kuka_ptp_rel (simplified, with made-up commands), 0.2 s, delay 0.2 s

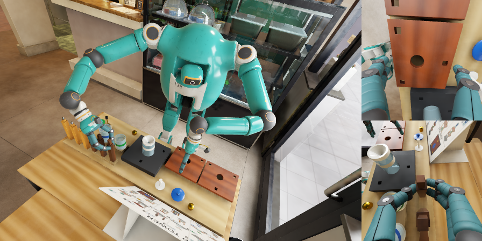R joints 48 61 -40 81 112 -62 20, 526 -237 138, 14 70 -71, 98 -19 1, 14, tips 0 -16 145, 12 15 146, -12 15 146. L joints 63 41 -62 102 -117 89 58, 421 109 70, -1 -1 -100, 98 -19 -1, 126, tips 0 75 145, 12 -74 146, -12 -74 146. Torso joints 467. Base. Camera 923 95 751, -74 -9 -67, -25 96 15

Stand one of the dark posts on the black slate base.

R: PTP_REL {A1 1.33, A2 2.33, A3 1.14, A4 3.54, A5 0.36, A6 -1.13, A7 3.91}
R: GRIP(0.0)
